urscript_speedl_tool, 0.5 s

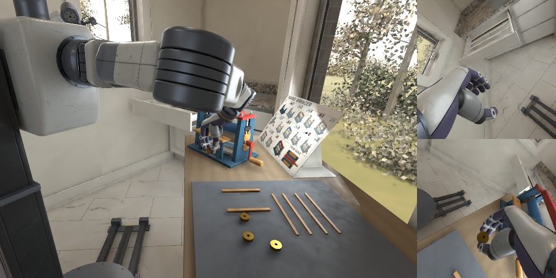R 17 286 678, -1 100 0, -53 0 85, 18, tips 15 28 124, 24 62 126, 7 60 125, -10 43 56, -22 42 51. L -570 38 1178, -1 100 0, -28 0 -96, 42, tips 15 -18 125, 21 -75 125, 4 -76 125, -12 -76 122, -27 -78 109. Base. Camera 1258, 2 35 94, 100 -4 0

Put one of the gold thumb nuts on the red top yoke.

speedl(in_tool([-0.086, 0.191, -0.085, -0.01, 0.00, 0.24]), a=5) # right
rq_move(246) # right
set_thumb([0.000, 0.000, 0.000]) # right
set_index([0.000, 0.000, 0.000]) # right
set_middle([0.000, 0.000, 0.000]) # right
set_ring([0.000, 0.000, 0.000]) # right
set_little([0.000, 0.000, 0.000]) # right
speedl(in_tool([0.000, 0.000, 0.000, 0.00, 0.00, 0.00]), a=5) # left
rq_move(143) # left
set_thumb([0.000, 0.000, 0.000]) # left
set_index([0.000, 0.000, 0.000]) # left
set_middle([0.000, 0.000, 0.000]) # left
set_ring([0.000, 0.000, 0.000]) # left
set_little([0.000, 0.000, 0.000]) # left
set_base([0.000, 0.000, 0.000])
